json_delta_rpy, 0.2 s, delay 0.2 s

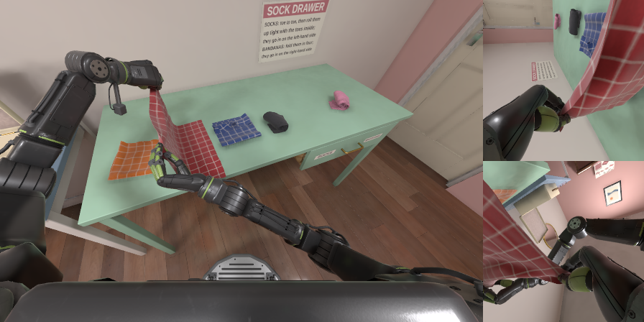R 373 202 413, 77 44 47, -50 87 0, 0, tips 16 49 123, 22 56 127, 4 51 126, -13 47 122, -27 49 110. L 689 328 417, 72 29 -63, -37 93 0, 0, tips 15 -43 125, 23 -54 127, 4 -49 124, -13 -47 122, -27 -49 110. Base. Head 0 52. Camera 98 2 721, 61 0 -79, 0 -100 0

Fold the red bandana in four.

{"right": {"position": {"x": 7.3, "y": -19.5, "z": 17.3}}, "left": {"position": {"x": 6.4, "y": -19.6, "z": 16.7}, "rotation": {"roll": 0.2, "pitch": -0.4, "yaw": 0.0}}}
